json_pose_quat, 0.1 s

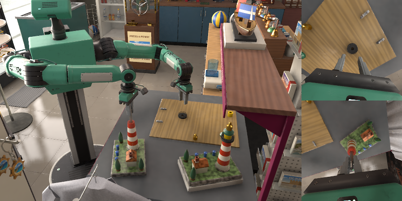R 525 223 254, 0 0 -100, 69 -72 0, 13. L 380 611 131, 1 0 -100, -100 -9 -1, 40. Base. Camera 1501 -85 954, -78 33 -53, 41 91 -2
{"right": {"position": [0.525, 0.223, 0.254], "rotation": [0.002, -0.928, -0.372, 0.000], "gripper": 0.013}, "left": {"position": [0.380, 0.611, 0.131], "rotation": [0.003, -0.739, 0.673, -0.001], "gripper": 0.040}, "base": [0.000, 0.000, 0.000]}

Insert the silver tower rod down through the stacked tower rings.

{"right": {"position": [0.525, 0.223, 0.245], "gripper": 0.000}}
